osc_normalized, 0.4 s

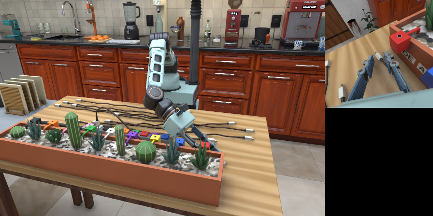R 732 335 34, 28 80 -53, 95 -32 0, 33. Base. Camera 1403 370 508, -87 -26 -42, -28 96 -2

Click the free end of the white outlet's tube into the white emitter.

[-0.017, -0.018, 0.025, 0.000, 0.000, 0.000, 0.52, 0.000, 0.000, 0.000]
